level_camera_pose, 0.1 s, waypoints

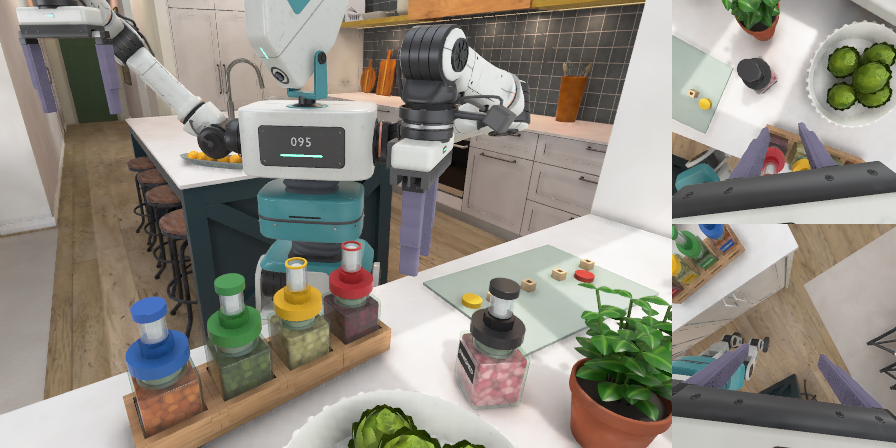R -483 91 790, 0 100 0, -99 0 15, 128. L 110 260 499, 0 100 0, -44 0 -90, 54. Base. Camera 500, 0 39 92, 100 0 0
R379523448500600500401500515128 L528565375500600500456500410054 B500500500

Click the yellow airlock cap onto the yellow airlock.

L527565375500600500456500410054 B500500541
